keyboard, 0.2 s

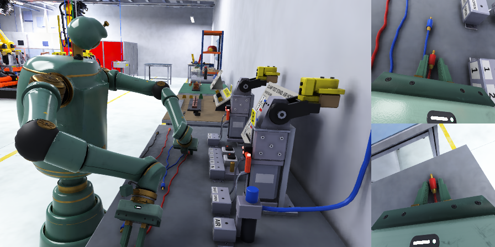R -122 479 521, -16 71 -68, -97 0 22, 25. L 28 474 1192, 14 70 70, 98 1 -20, 25. Base. Camera 494, 1 27 96, 100 -3 0

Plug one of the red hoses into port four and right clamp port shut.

R> f2 s1 x25 L> d1 f1 w2 x25
